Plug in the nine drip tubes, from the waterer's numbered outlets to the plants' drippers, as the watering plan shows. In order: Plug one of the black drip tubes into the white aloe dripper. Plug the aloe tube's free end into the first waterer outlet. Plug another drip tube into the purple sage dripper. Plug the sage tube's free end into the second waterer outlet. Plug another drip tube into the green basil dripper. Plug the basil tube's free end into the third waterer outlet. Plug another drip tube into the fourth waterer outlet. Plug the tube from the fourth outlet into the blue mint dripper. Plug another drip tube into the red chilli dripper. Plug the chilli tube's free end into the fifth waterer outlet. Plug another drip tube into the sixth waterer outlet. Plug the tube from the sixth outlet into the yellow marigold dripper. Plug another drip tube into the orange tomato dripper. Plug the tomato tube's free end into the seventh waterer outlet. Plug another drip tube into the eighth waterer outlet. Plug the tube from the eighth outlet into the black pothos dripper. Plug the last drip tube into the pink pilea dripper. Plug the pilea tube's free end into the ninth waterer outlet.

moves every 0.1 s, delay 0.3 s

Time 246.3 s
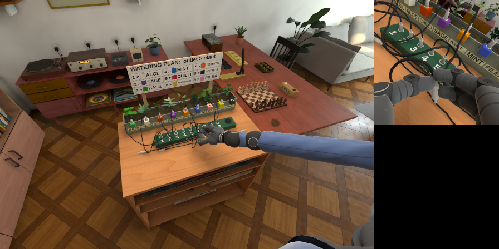C546 R524697422446554564562474574000t500486658i515504660m485513660e660609317

R510509544507505518500e476530505
R496507541507505518500e467538508
R486505533507504519500e462543506
R483505524507503518500e462543503
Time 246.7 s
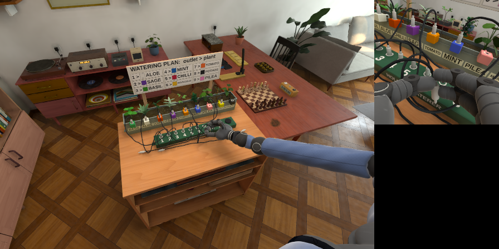C546 R536701441439533572573486567000t500486658i515504660m485513660e659617313

R486503515506503514500e468534502
R491503508504502509500
R496501503
R498500500501501501500t500511494i500492495m500489495
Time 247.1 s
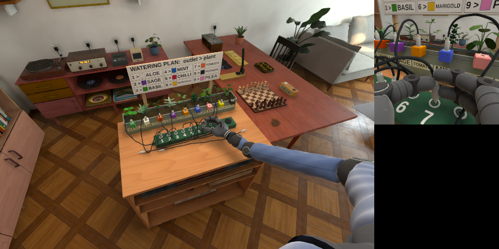C546 R531704454437511577577501564000t500486658i515504660m485513660e645632315

Rt500507496i500494497m500492497
hold
Rm500492496
hold
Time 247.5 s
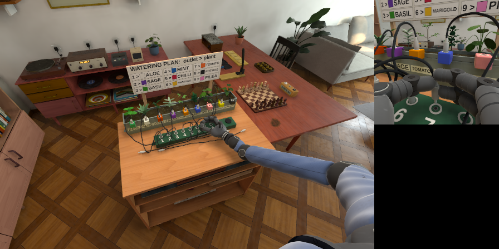C546 R530704455437505578578504562000t500486658i515504660m485513661e640638316

hold
R499497498
hold
R499498499
hold
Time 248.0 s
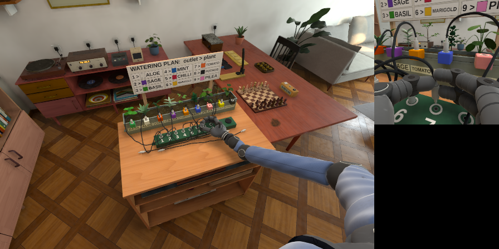C546 R530704456438505578578504562000t500486659i515504660m485513661e640638316

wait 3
R501498498
R502499497
R502501497
R500502498
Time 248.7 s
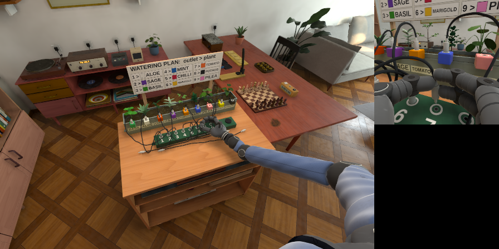C546 R530704455438505578578504562000t500486659i515504660m485513661e640638316

R499503499
R499503499
R499503499
R499503499
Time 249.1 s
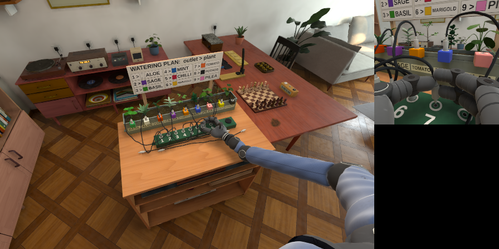C546 R530705455438505578578504562000t500486659i515504660m485513661e640638315

R500503499
R500504500
R500505500
R500506499499500500500t500509495i500493496m500491495
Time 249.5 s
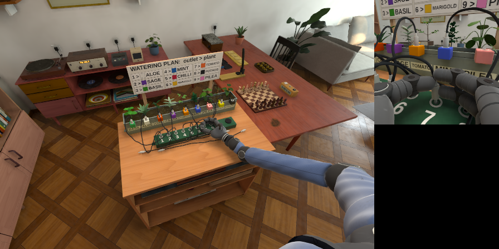C546 R530707455438505578578504562000t500486659i515504660m485513661e639639315

R501507499t500511494i500492495m500489495
R501508499t500513493i500491494m500488494
R500508498t500514492i500489493m500487493
R500506499t500515490i500488492m500486492
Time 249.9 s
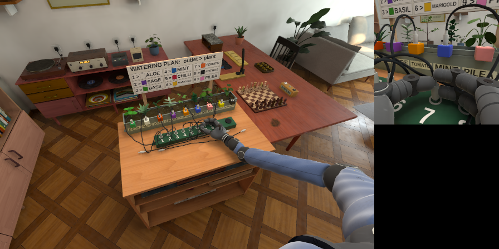C546 R531709456438505578578505562000t500486659i515504660m485513661e638640315

Rt500516490
R500505498
hold
Rm500486492
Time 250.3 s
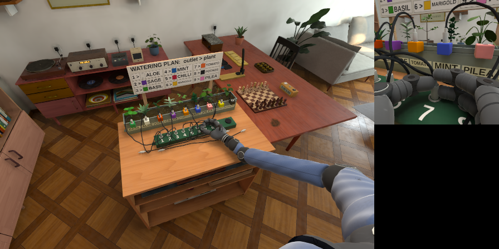C546 R531710456438505578578505562000t500486659i515503660m485512661e637641316

hold
R500502498t500510493i500495495m500492494
R500499498t500499499i500508499m500502498
R501498496t500492501i500517500m500509499
R504498493500500499500t500490502i500518501m500509500
R509496490499500497500t500491502m500509501e512489498
R514493488498500494500t500496499i500505500m500507500e519481499
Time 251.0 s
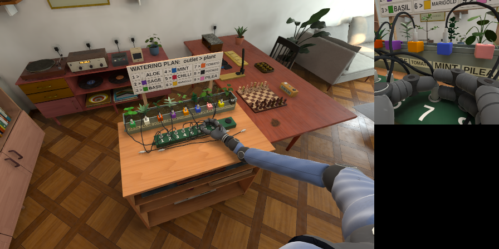C546 R531710456438506578578505562001t500486658i515505660m485513660e637641315

R520489490497499488500m500505500
R526487493495498484500t500498498i500502500m500505500
R530484497494498482500t500497499
R530485498493497482500m500500501
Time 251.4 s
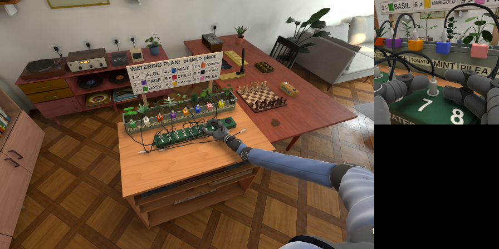C546 R535709452438510578579502562024t500476660i515522660m485522660e643636314

R530486498493496482500m500498500e525456506
R531487499493495482500e521457508
R531488499493495482500t500499501
R531489499492495482500
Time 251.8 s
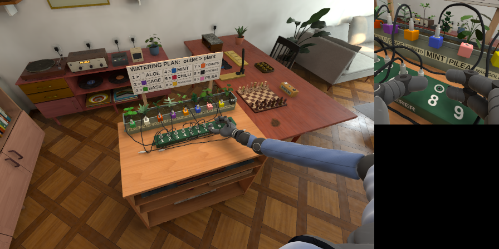C546 R546705451442531575576488564029t500474658i515524660m485527660e656620314

R532491498492494482500t500500501
R532492499492494483500t500501500
R531493499491493483500
R530494500491493483500t500501500e500475514
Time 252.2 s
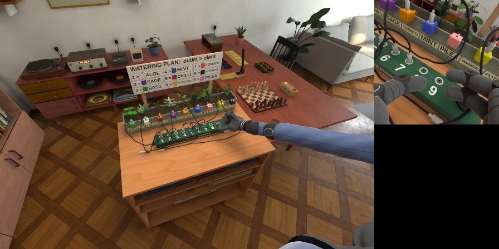C546 R560701450448552568567476570029t500473658i515524660m485524660e664603316

R531495500491493483500t500501500
R531497500491492484500
R530500500490492484500
R528504500490492485500
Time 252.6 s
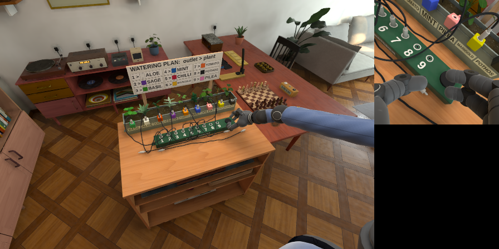C546 R574699450458571557553469579028t500474659i515524660m485524660e667592319

R524510500489491485500
R521517500489491485500e475496532
R512523501489491486500e468500536
R506528501489491486500e461505540
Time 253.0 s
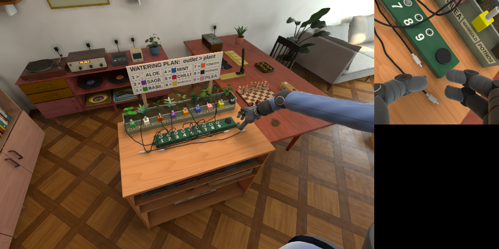C546 R587701449470585543537469588027t500474659i515524660m485524660e664586325

R500527501489490486500
R497523501488490487500
R496517501488491487500
R496513501488491488500
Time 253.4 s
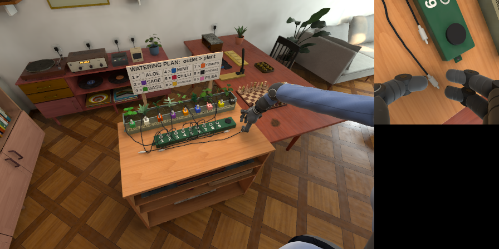C546 R595711449483595525519478596027t500474659i515524660m485524660e654585337

R496508501491493491500
R497504500494495494500
R497501500
hold
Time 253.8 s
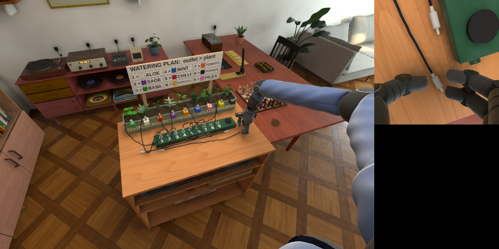C547 R595720449498600507502493600027t500474659i515524660m485524660e636586352

hold
hold
hold
hold
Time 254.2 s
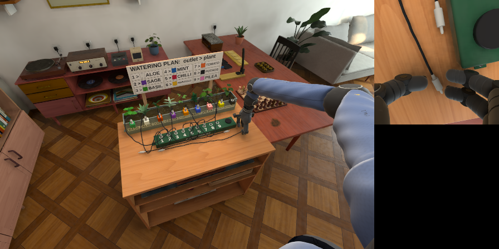C547 R595721449502600502498498600027t500474659i515524660m485524660e629587356

R499502498
R499507498
R499511498
R499511499t500504500i500496500m500496500
R499509499t500505500i500495500m500495500
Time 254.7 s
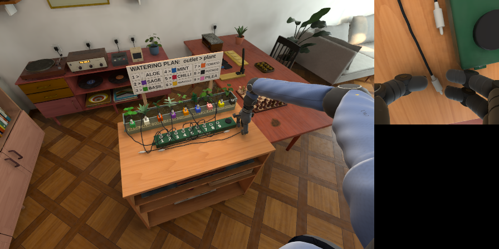C547 R595722449502600502498498600027t500474659i515524660m485524660e629587356

R499505499i500495500m500495500
R498502498t500503500i500495500m500495500
Rt500503500i500495500m500495500
R499500498i500495500m500495500
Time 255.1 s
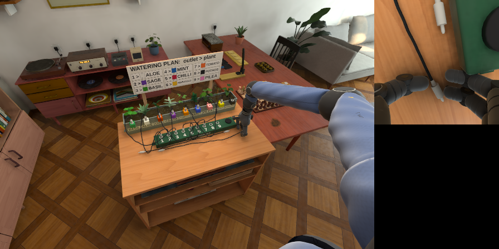C547 R595727449502600502498498600022t500477659i515521660m485522660e627590357

Rt500503500i500495500m500495500
Rt500503500i500495500m500495500
Rt500504500i500495500m500495500
R499500498500500499500t500499500i500495500m500499500
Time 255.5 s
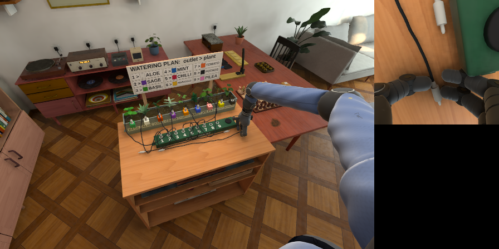C547 R595728449502600502498498600013t500481658i515516660m485516660e627591357

Ri500495500
Ri500495500
Rm500501500
Ri500496501
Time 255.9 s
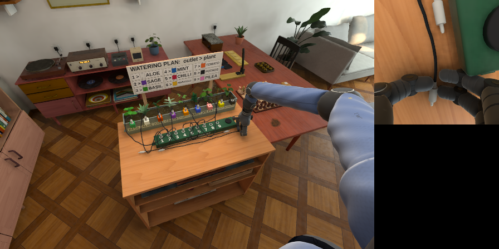C547 R595728449503600502498498600006t500484658i515512660m485512660e626591357

R498499497
R498496497t500506498i500497499m500495498
R498493497t500512494i500493495m500490495
R498488498500500500500t500516492i500489493m500486493
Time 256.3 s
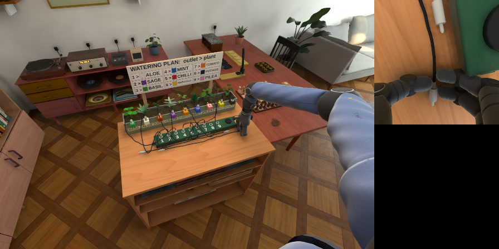C547 R595728450503600502498498600006t500482658i515508659m485513660e626591357

R499484499i500490494m500489494
R499487499m500488494
Rt500513493i500490495e495497504
Ri500490494m500487493
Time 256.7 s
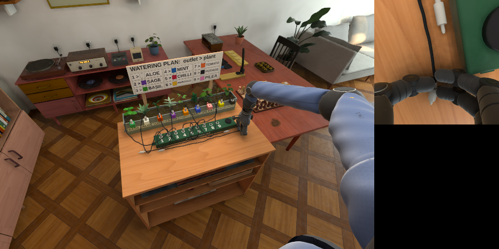C547 R595726449503600502499498600000t500486657i515506659m485510659e627590356

Rt500514492
hold
R499498498
R500496494501500500500
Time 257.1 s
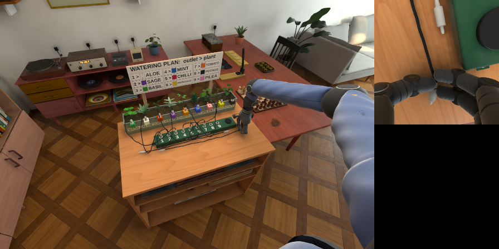C547 R595723449503600502499498600000t500487657i515505659m485510660e628588357

R501494487502500501500
R504490475503499503500
R506487463504499504500t500511494i500491495m500488495
R508486452505500504500t500508496i500494497m500490496
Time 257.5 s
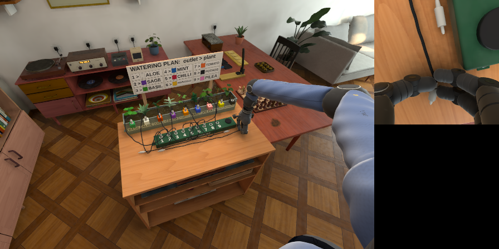C547 R595723448503600502499498600000t500488658i515505659m485510660e630587356

R507487446505500505500t500510494i500492495m500489495e552491455
R507489442505500505500t500512493i500491494m500488494e549491453
R506491443505500505500t500513492i500490494m500487493e544491453
R506494442504499505500t500515491i500489493m500486492e540491453
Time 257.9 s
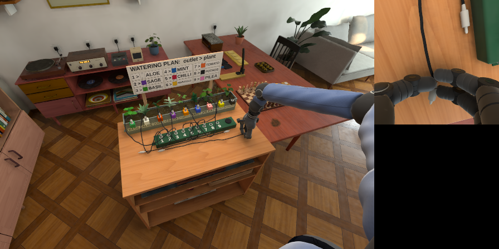C547 R597718435498600508498492600000t500487658i515505660m485510660e648584343

R506495442504499505500e537490452
R507496442505500505500i500488493m500485492e535491449
R508496442505500505500e533488448
R510496443505500505500e530484449
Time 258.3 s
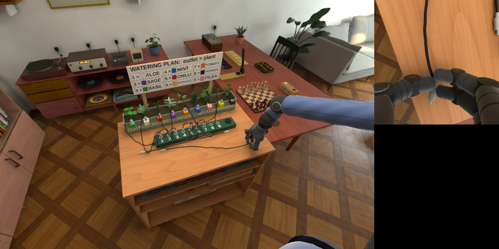C546 R600715412492598516499484599000t500487658i515504660m485510660e668580323

R513496444505499505500
R517497445504499505500
R521497446505500505500
R525498449505500505500
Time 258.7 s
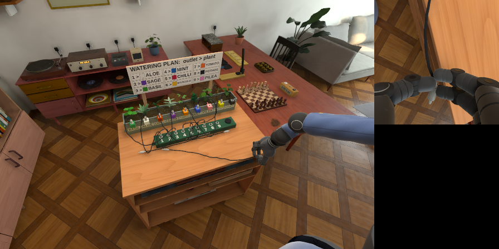C546 R603713388487596524500476597000t500488659i515504660m485510661e681574302

R529498451505499505500
R533498454505499505500
R534499455505500505500
R533499460505500505500
